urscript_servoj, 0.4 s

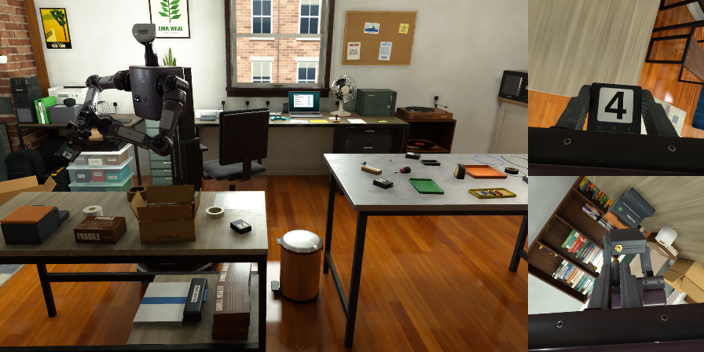R joints 64 80 -101 130 10 -6 -160, 473 -116 246, 66 68 -32, -67 34 -65, 9. L joints 27 14 -55 106 13 -82 -72, 547 -23 195, 67 -8 -73, 65 -41 64, 54. Torso joints 747. Base. Camera 1158 1778 710, -70 -63 -34, -67 74 1
servoj([1.1125, 1.3927, -1.7675, 2.2604, 0.1744, -0.1038, -2.7856]) # right
rq_move(235) # right
servoj([0.4764, 0.2465, -0.9519, 1.8540, 0.2220, -1.4251, -1.2488]) # left
rq_move(129) # left
set_torso([0.747])
set_base([0.000, 0.000, 0.0000])

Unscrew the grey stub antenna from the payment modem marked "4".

servoj([1.1106, 1.4597, -1.7662, 2.2959, 0.1636, -0.0728, -2.7902]) # right
rq_move(255) # right
servoj([0.3862, 0.2513, -0.7744, 1.7355, -0.1533, -1.2186, -1.6710]) # left
rq_move(152) # left
set_base([0.000, 0.000, 0.0001])
